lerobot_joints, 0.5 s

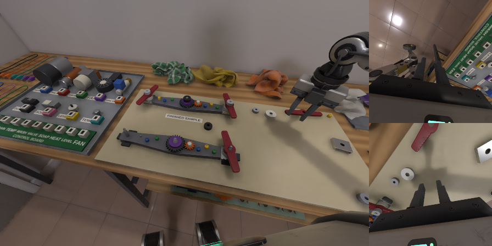R joints 111 83 -116 102 -89 85 -110, 379 -442 927, -1 0 -100, -78 -63 0, 30. L joints 98 97 -83 119 -83 104 -73, 301 430 1014, 0 0 -100, 100 -10 0, 24. Torso joints 398. Base. Head -10 49. Camera 116 -13 1268, 64 -11 -76, -17 -99 0
{"right_j1.pos": 110.7, "right_j2.pos": 83.2, "right_j3.pos": -115.7, "right_j4.pos": 102.5, "right_j5.pos": -88.5, "right_j6.pos": 84.7, "right_j7.pos": -110.5, "right_grip.pos": 27, "left_j1.pos": 98.3, "left_j2.pos": 96.5, "left_j3.pos": -83.2, "left_j4.pos": 118.7, "left_j5.pos": -83.4, "left_j6.pos": 103.7, "left_j7.pos": -72.8, "left_grip.pos": 22, "t1.pos": 398.4, "forward.pos": 0.0, "left.pos": 0.0, "turn_left.pos": 0.0, "pan.pos": -9.7, "tilt.pos": 49.4}

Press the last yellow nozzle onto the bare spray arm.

{"right_j1.pos": 106.2, "right_j2.pos": 82.1, "right_j3.pos": -113.6, "right_j4.pos": 78.0, "right_j5.pos": -86.5, "right_j6.pos": 83.3, "right_j7.pos": -112.1, "right_grip.pos": 27, "left_j1.pos": 98.3, "left_j2.pos": 96.5, "left_j3.pos": -83.2, "left_j4.pos": 118.7, "left_j5.pos": -83.4, "left_j6.pos": 103.7, "left_j7.pos": -72.7, "left_grip.pos": 22, "t1.pos": 398.4, "forward.pos": 0.0, "left.pos": 0.0, "turn_left.pos": 0.0, "pan.pos": -9.6, "tilt.pos": 49.4}
